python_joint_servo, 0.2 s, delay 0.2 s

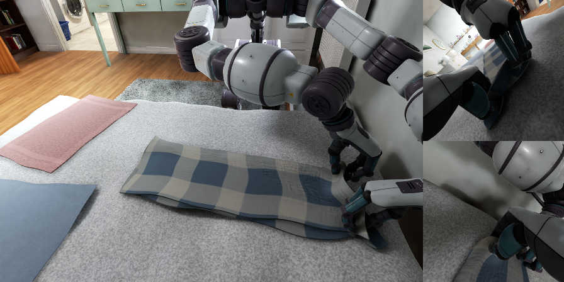R joints 126 -2 -84 58 94 -63 -29, 855 294 60, -1 -11 -99, 9 99 -11, 4, tips 20 47 152, 29 71 153, 6 71 153. L joints 117 32 -61 34 115 -86 -98, 985 328 21, 10 -20 -97, 4 98 -20, 7, tips 24 -54 148, 29 -79 153, 6 -83 152. Torso joints 126. Camera 1357 73 544, -75 -20 -63, -22 97 -5
right.servo_j([2.205, -0.031, -1.474, 1.017, 1.648, -1.105, -0.498])
right.gripper.move(0.004)
right.move_thumb(0.020, 0.047, 0.152)
right.move_index(0.029, 0.071, 0.153)
right.move_middle(0.006, 0.071, 0.153)
left.servo_j([2.037, 0.565, -1.069, 0.597, 2.004, -1.509, -1.705])
left.gripper.move(0.007)
left.move_thumb(0.024, -0.054, 0.148)
left.move_index(0.029, -0.079, 0.153)
left.move_middle(0.006, -0.083, 0.152)
torso.move(0.126)

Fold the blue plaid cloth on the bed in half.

right.servo_j([2.204, -0.035, -1.473, 1.010, 1.652, -1.108, -0.501])
right.gripper.move(0.000)
right.move_thumb(0.025, 0.073, 0.140)
right.move_index(0.029, 0.054, 0.146)
right.move_middle(0.006, 0.063, 0.150)
left.servo_j([2.039, 0.534, -1.051, 0.495, 2.020, -1.542, -1.761])
left.gripper.move(0.000)
left.move_thumb(0.025, -0.068, 0.143)
left.move_index(0.029, -0.062, 0.148)
left.move_middle(0.006, -0.073, 0.151)
